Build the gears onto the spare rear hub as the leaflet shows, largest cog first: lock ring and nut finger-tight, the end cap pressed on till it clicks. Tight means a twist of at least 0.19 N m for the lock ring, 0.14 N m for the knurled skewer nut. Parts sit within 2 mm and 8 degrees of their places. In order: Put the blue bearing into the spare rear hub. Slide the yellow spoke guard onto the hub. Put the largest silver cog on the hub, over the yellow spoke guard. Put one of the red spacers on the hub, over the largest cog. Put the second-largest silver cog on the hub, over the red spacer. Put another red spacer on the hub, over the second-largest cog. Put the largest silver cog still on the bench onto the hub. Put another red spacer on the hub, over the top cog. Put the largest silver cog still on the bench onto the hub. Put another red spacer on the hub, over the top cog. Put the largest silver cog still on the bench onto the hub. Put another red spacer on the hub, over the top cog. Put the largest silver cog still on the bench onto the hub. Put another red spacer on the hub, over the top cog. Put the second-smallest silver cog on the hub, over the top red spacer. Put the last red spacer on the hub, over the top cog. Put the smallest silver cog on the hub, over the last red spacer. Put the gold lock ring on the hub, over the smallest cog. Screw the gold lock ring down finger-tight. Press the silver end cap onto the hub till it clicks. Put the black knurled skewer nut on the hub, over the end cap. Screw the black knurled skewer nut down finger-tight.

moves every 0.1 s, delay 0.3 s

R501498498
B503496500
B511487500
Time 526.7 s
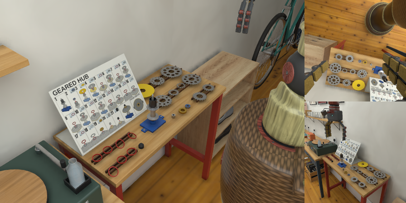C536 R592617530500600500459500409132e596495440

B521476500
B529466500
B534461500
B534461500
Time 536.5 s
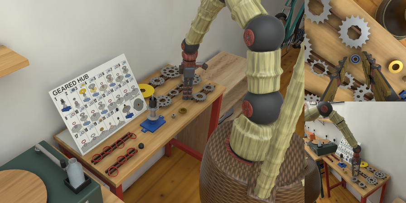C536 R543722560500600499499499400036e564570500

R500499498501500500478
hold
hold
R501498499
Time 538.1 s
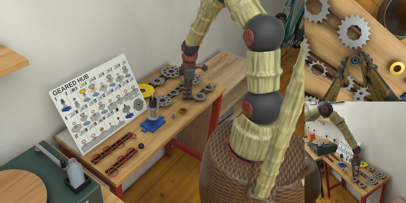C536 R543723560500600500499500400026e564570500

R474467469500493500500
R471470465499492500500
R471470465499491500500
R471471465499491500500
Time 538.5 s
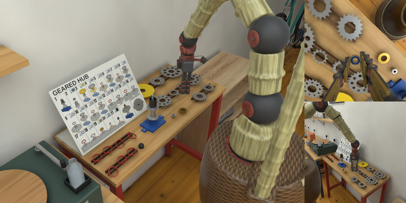C536 R538709554500600501505501400026e565561490

R471470465499492501500
R471470464499492501500
R472470464499491500500
R471470465499491500500
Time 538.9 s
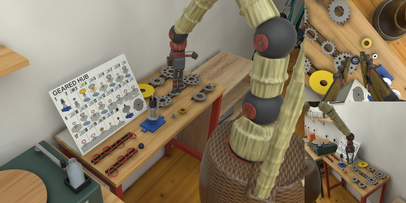C536 R526697540501600501517501401026e563553476

R471470466499492501500
R472472466499492501500
R475474468499492500500
R479481475499493500500
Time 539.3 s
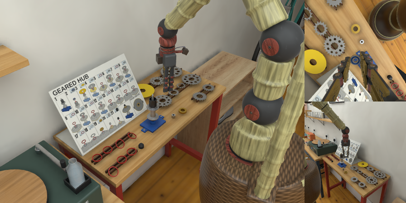C536 R513685525500600501529501404026e563547463

R484490482499495500500
R491501490
R497508496499499501500
hold
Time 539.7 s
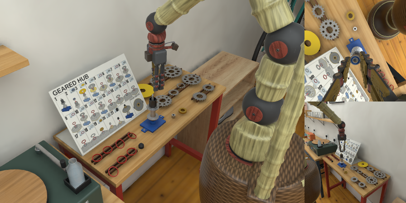C536 R502675512500600501540501408026e565544455

R501501499
hold
hold
R500505500
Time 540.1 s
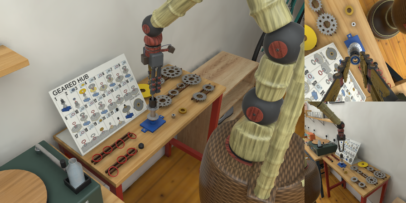C536 R499677509500600500542500409026e563544455

R500512500
R500516500
R499516500
R500513500
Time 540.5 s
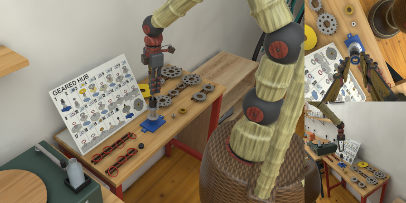C536 R499678509500600500542500409026e563545455

R501508500
R501503499
R500501499
R501499499
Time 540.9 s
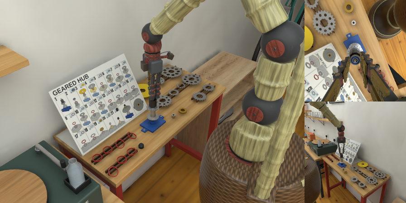C536 R499685509500600500542500409026e559547458

R501499499500500500500
hold
R501499500
R500499500
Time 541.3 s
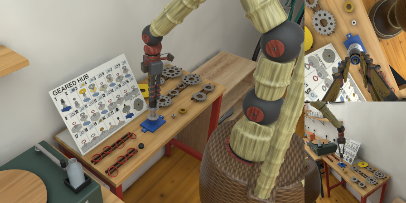C536 R499686509500600500542500409026e559547459

R500499499
R500500499
R501501499
R501502499
R501502499
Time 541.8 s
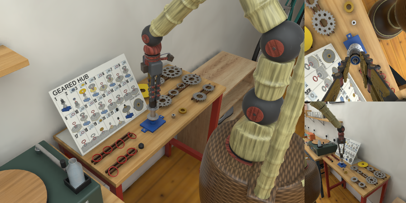C536 R499686509500600500542500409026e558548459

hold
hold
R501499499500500500515
R501499499500500500511
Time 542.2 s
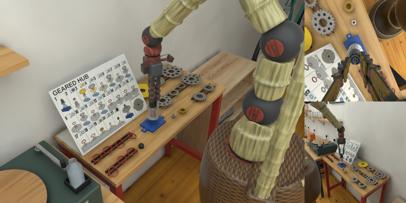C536 R499688509500600500542500409026e558548459

hold
hold
hold
hold
hold
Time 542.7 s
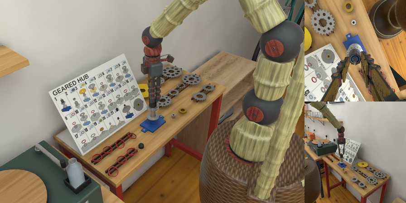C536 R499688509500600500542500409034e558548459

hold
hold
R501489500
R501480501
R502474504
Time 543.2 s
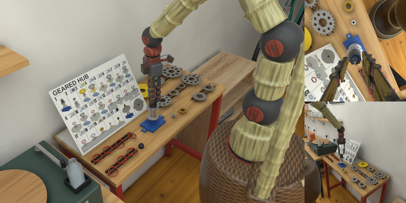C536 R499688509500600500542500409037e558548459

R503477509500499500540
R504491521500498500540
R506510532500496500540
R504522541500495499540
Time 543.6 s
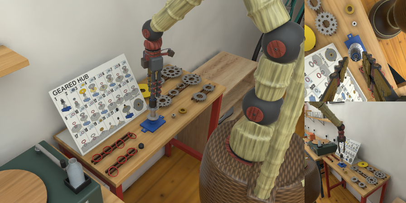C536 R499680510500600501542501409037e561546457

R502526547500495500540
R501533551501495500540
R497527551501495500540
R495524548502495500540
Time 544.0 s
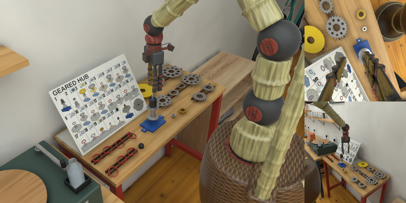C536 R500684525500600499548499412051e558548464

R493524547502495500540
R491524548502494500540
R490525549502494501540
R490525548502495501540
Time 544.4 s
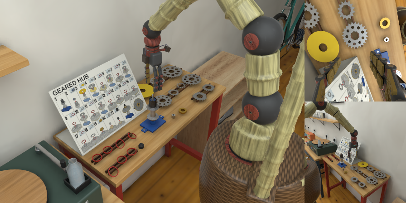C536 R498696547500600499554499416077e549559482

R492525546501495500540
R493527538501496500540
R495529527502497501537
R497524514
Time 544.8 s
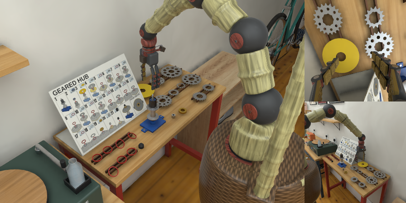C536 R494708568501600499561499421091e542573498

R499516505
R500507500
R500501499
hold
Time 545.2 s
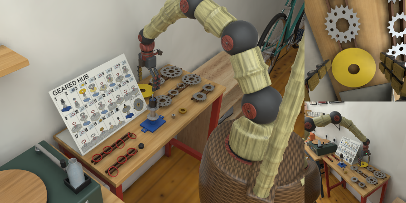C536 R492719579500600499564499423125e538586508

hold
R498505499
R497512499
R498514498
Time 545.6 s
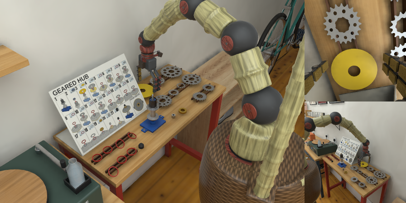C536 R492721579500600500564500423132e538587509

R499510499
R500504499
hold
R501498498500499500500
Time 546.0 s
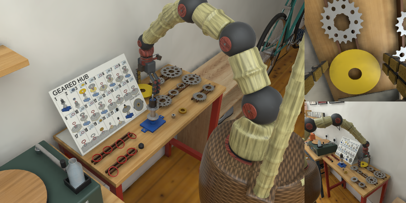C536 R491726579500600500564500423132e537591510

R501498498500499500482
R501498499500500500500
hold
hold
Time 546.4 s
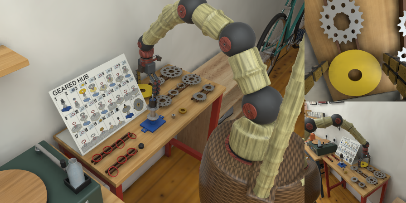C536 R491727579500600500564500423132e536591510

hold
hold
hold
hold
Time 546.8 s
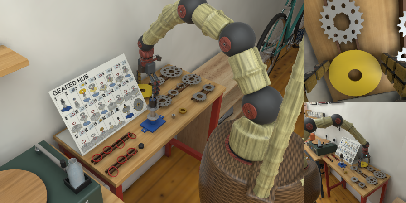C536 R491727579500600500564500423126e536591510

R500497499
R500490499
R501480498
R506466495
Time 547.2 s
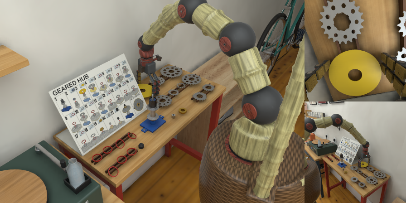C536 R491727579500600500564500423125e536591510

R511457490
R518453484501500501500
R523455478
R524457473500500500500
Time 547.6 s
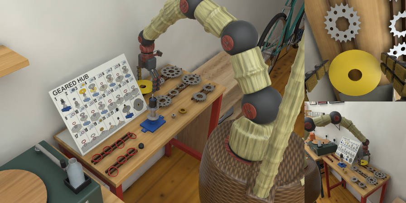C536 R492717578500600501564501423125e538586508

R522459468500500500500
R518463462500500500500
R514467456500500500500
R509474451500500500500
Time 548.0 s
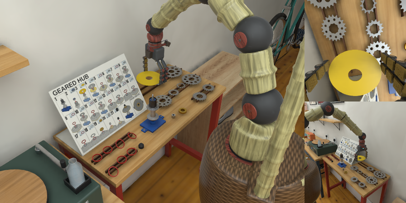C536 R502699568498600503564503423125e547569496

R504479448500500500500
R500484446500500501500
R498487445
R497488446500500501500
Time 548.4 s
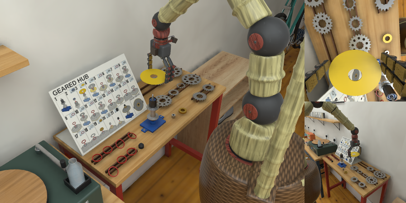C536 R507686549497600505564506423125e556555479

R497490448
R498497456
R499505467499499500500
R499516481
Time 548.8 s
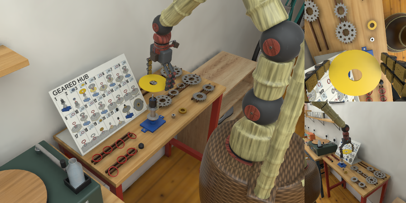C536 R506681526495600507563508423124e563547463

R500524493
R501523498
R501516500
R501507499501500501500
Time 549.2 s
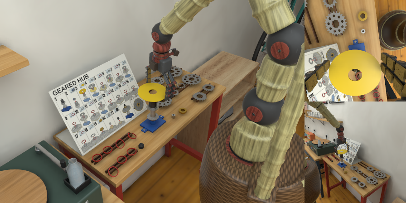C536 R505686514496600506564508423124e565546456

hold
R502498499
hold
hold
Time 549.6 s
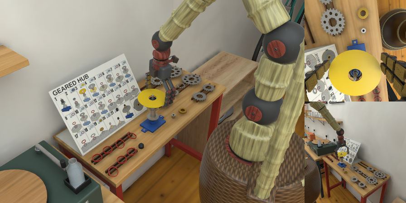C536 R505692514495600506564508423125e561548459

hold
R501500499
R501502498
R501503498
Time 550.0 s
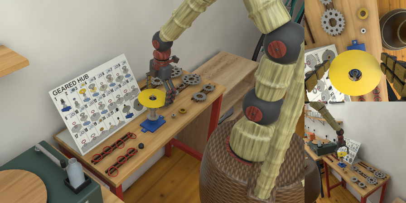C536 R505692514495600507564508423125e561548459

R501502499
R501500501
R500499503
R499499502
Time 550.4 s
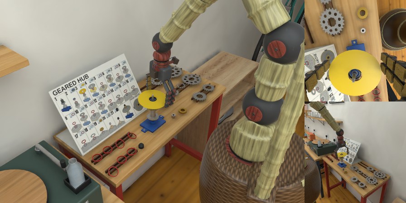C536 R505694514495600507564508423124e561549460

R499499499
R499500499498500499500
R500500499496500497500
hold
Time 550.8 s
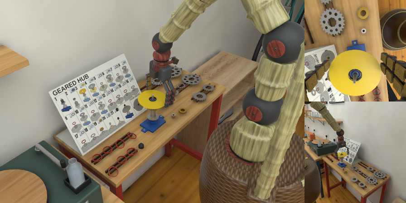C536 R505694514495600506564508424124e560549460

hold
hold
R501504499499501500500
R501510499499500499500
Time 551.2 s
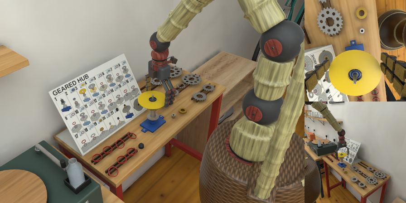C536 R505694514498600502565503424124e558550462

R501515499499500499500
R501515499499500499500
R501511499
R500507500500499500515
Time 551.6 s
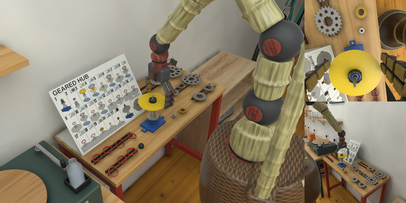C536 R505698514499600502564502424124e557551464

hold
hold
R501499499
hold
